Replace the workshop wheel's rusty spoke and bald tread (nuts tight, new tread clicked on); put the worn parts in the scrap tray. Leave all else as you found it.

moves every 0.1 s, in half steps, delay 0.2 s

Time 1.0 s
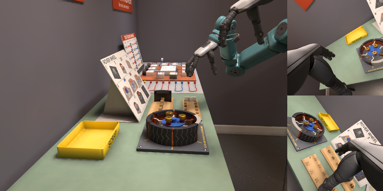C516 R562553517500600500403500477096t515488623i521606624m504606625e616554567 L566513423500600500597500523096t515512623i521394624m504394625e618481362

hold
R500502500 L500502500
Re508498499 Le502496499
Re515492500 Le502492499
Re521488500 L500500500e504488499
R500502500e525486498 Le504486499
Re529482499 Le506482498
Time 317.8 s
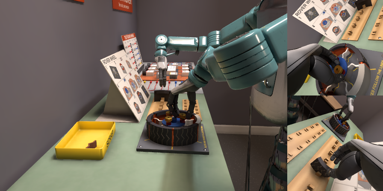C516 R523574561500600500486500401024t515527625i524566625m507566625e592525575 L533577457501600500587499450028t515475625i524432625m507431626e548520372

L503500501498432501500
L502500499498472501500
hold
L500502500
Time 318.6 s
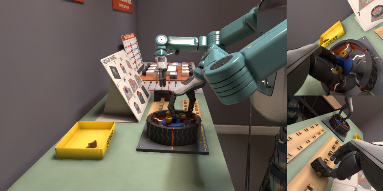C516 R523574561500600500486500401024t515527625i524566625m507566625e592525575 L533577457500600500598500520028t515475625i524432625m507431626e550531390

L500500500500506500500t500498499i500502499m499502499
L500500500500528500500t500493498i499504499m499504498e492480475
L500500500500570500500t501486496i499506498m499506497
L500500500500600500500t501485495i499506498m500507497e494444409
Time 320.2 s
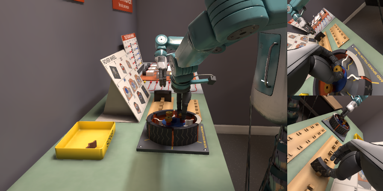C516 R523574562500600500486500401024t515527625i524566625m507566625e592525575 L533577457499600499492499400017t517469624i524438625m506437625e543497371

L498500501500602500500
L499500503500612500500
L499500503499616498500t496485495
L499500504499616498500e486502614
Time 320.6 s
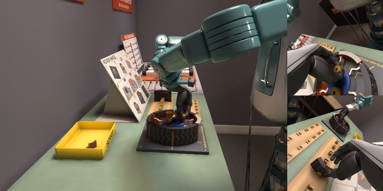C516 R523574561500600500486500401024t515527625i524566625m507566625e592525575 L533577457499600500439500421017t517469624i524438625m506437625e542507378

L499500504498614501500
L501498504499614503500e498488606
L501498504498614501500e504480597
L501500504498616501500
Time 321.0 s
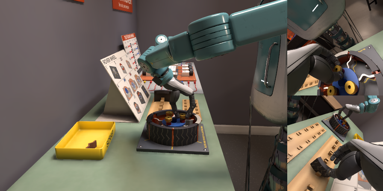C516 R523574561500600500487500401024t515527625i524566625m507566625e592525575 L533577457500600501400500501017t517469624i524438625m506437625e539508404

L501500504498606501500
L503498503498564501500e505488534
L503498503498524501500
Lt496486496
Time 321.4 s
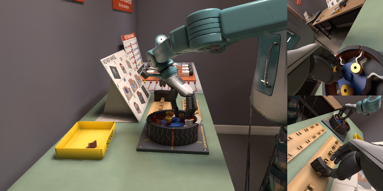C516 R523574561500600500486500401024t515527625i524566625m507566625e592525575 L532577457501600501428500569017t516469624i524438625m506436625e540505417

hold
Lm500508497
Lt499493498i500503499m500504498
L503500503500498500500t501500500i500499500m499500500
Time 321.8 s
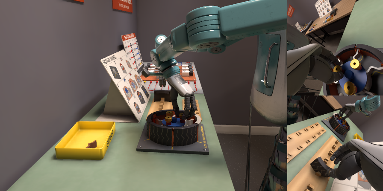C516 R523574561500600500487500401024t515527625i524566625m507566625e592525575 L532577457501600501431500573017t515469624i524438625m506436625e540504417

L503500503500496500500t501501500m500499500
L503500501500494500500t500502500i499499500m500499500
L503500501500468500500t499502500i500498500m500498500
L502500499498426501500t499503500i500498500m500497500
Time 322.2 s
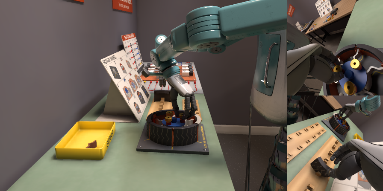C516 R523574561500600500486500401024t515527625i524566625m507566625e592525575 L533577457501600501430500572020t516470624i524436625m506435626e540504417

L499500498498396501500i500498500e492512442
L499500498500388500500
L501500497502386499500e493506406
L501500497502386499500t500501500
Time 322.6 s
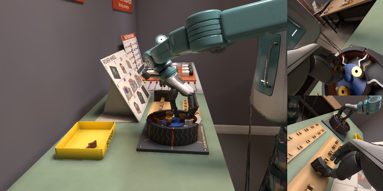C516 R523574562500600500486500401024t515527625i524566625m507566625e592525575 L533577458500600500406500533025t516473624i524433625m506432626e540506410

L499500498500386500500
L501500497500388500500i500499500e514496393
L502500499502388499500
L502500499502390499500e519472414
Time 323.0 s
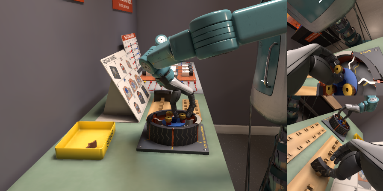C516 R523574561500600500486500401024t515527625i524566625m507566625e592525575 L533577457499600500412499453027t515474624i524433625m506431626e540508390

L502498499502404499500e511454442
L502498499503426501500
L502500499503442501500
L502500499502448499500e499460496
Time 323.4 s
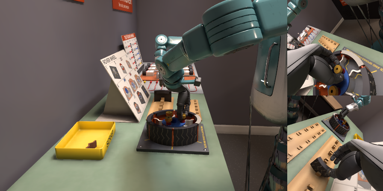C516 R523574561500600500486500401024t515527625i524566625m507566625e592525575 L533577457499600499470499405028t515474624i524432625m506431626e543502373

L504500501501450497500
L505500503499444498500
L501500502500436500500
L497498499501432502500
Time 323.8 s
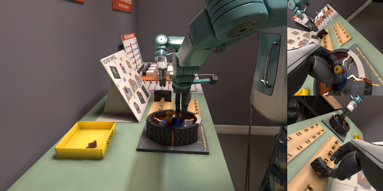C516 R523574562500600500486500401024t515527625i524566625m507566625e592525575 L533578457500600499514499401028t515474624i524432625m506431626e543497370

L497500499501418502500
L498500501501400502500e507572523
L499500503501390502500
L497500503501386502500
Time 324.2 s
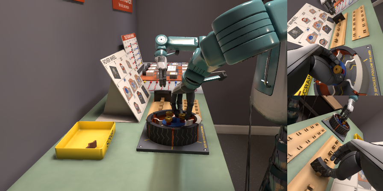C516 R523574561500600500486500401024t515527625i524566625m507566625e592525575 L533577457500600499556499417028t515474624i524432625m506431626e547508367

L499500503500386500500e498560593
L502500499498388501500
L502500499498420501500
L503502501498464501500
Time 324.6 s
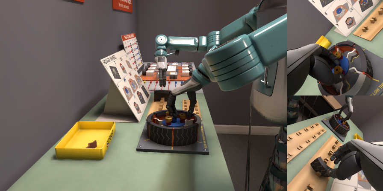C516 R523574561500600500486500401024t515527625i524566625m507566625e592525575 L533577457501600501600499494028t515474624i524432625m506431626e547524385

hold
hold
L502500499498500501500
hold
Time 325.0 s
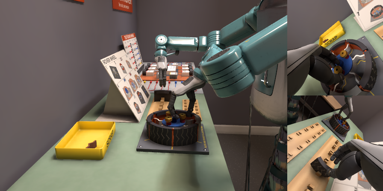C516 R523574561500600500486500401024t515527625i524566625m507566625e592525575 L533577457500600500598500520028t515474624i524432625m506431626e547527390

L500500500
Lt500496500i500504500m500505500
L500500500500502500500t500495500i500505500m500506500
L500500500500504500500t500495500i500505500m500506500
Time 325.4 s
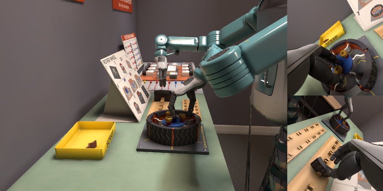C516 R523574561500600500486500401024t515527625i524566625m507566625e592525575 L533577457500600499598500520026t515473624i524432625m506432626e547527390

L500500500500504500500t500498500i500505500
L500500500500518500500t500497499i499502500m500503499
L498502501499558498500t500491497i499504498m500505497e490466449
L500500500499594498500t501485495i499506497m500508496
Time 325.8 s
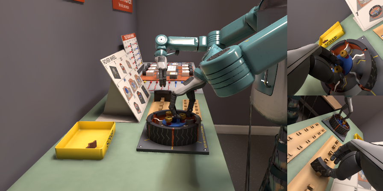C516 R523574562500600500486500401024t515527625i524566625m507566625e592525575 L533577457500600499599500514019t516471625i524437626m506436626e547526389

L499500498500610500500t501484495e499438406
L499498498502614499500
L500498500501614497500e501428432
L500500500501608497500t499485496
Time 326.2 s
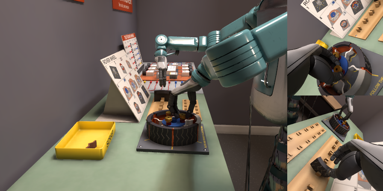C516 R523574561500600500486500401024t515527625i524566625m507566625e592525575 L533578457500600498588500452017t517469624i524438625m506438625e546518376

L500498500502590499500t499486496i499506499
L500498500502572499500e483432512
L501500502502562499500
L500500500502558499500
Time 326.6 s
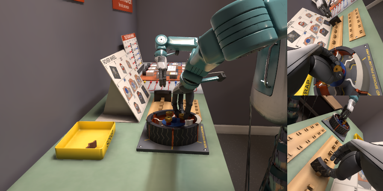C516 R523574561500600500486500401024t515527625i524566625m507566625e592525575 L533577457499600499535499406017t517469624i524438625m506437625e546504367

L496498501500552500500e486466530
L496498501500548500500e498518507
L499498503500550500500e505554496
L499500503500554500500e506564500
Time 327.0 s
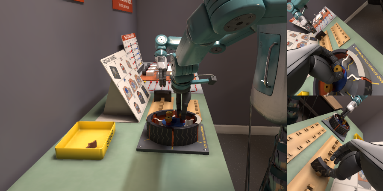C516 R523574562500600500486500401024t515527625i524566625m507566625e592525575 L533577457499600499496499400017t517469624i524438625m506438625e542492373

L498500501500574500500
L498500501500598500500
L499500503499610498500
L501500502499614498500t497486496
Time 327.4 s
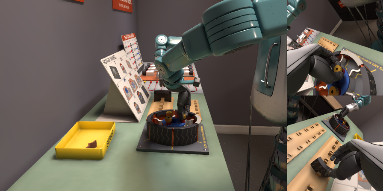C516 R523574561500600500486500401024t515527625i524566625m507566625e592525575 L533577457499600500451499413017t517469624i524438625m506438625e542503374

L501498502500614500500e487506609
L501500502498614501500
L501500502498616501500
L501500502498616501500e505486599
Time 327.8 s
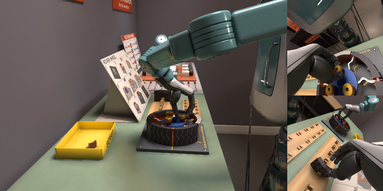C516 R523574561500600500487500401024t515527625i524566625m507566625e592525575 L533577457500600501403500476017t517469624i524437625m506437625e539508393

L501500502498614501500
L501500502498610501500e507478569
L503498501498574501500
hold
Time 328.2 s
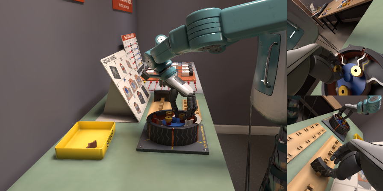C516 R523574561500600500486500401024t515527625i524566625m507566625e592525575 L533578457500600502416499555017t516469624i524437625m506437625e540505412

L502500499498506501500
hold
hold
L501498502500498500500t499492498i499504499m500504499
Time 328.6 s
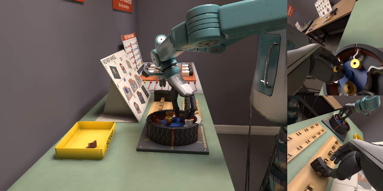C516 R523574561500600500486500401024t515527625i524566625m507566625e592525575 L533578457500600501431500572017t516469624i524437625m506437625e540503417

L501498502500496500500t500499500i500501500m500501500
L503500501500496500500t500501500i500499500m500499500
L502500499500488500500t500501500i500498500m500499500
L500500500500452500500t500502500i500498500m500498500
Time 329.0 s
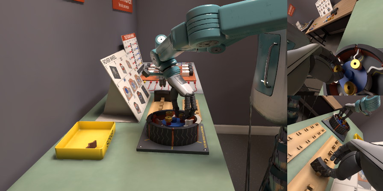C516 R523574561500600500486500401024t515527625i524566625m507566625e592525575 L533577457500600501430500571019t516470624i525437626m506436626e540503417

L500500500500412500500t500502500i500497500m500497500
L499500498500390500500t500503500i500497500e491510432
L499500496500386500500
L499500498500386500500m500499500e496504403
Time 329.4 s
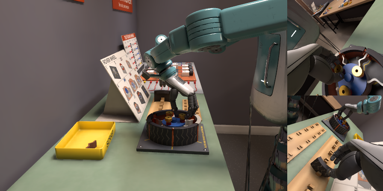C516 R523574561500600500486500401024t515527625i524566625m507566625e592525575 L533577458500600501403500525025t516473625i525433626m506433626e539506409

L499502498502388499500
L499500498502388499500t499500500i499500500e509496392
L499500498502386499500
L500498500502388499500e518478406
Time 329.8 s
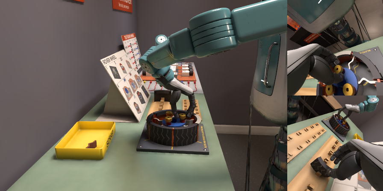C516 R523574561500600500486500401024t515527625i524566625m507566625e592525575 L533578457499600500411499455027t516474625i525432626m506432626e539507393

L502500499500394500500e513458429
L502500499502412499500t500501500
L502498499503432501500e502450479
L502498499502444499500e499458492
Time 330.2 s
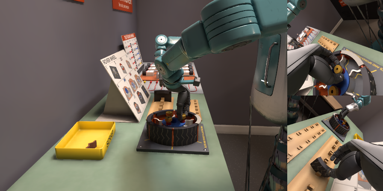C516 R523574561500600500486500401024t515527625i524566625m507566625e592525575 L533578457499600499475499403027t515474625i524432626m506432626e542499373

L502500499502446499500e504484486
L504502499500444500500
L503500501500438500500
L498498501500434500500
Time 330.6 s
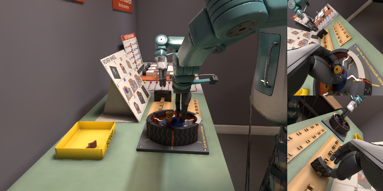C516 R523574562500600500486500401024t515527625i524566625m507566625e592525575 L533578457500600499515499401028t515475625i524432626m506432626e543496370

L498500501500424500500
L498500501501408502500
L498500501501394502500e506572538
L496500499501386502500
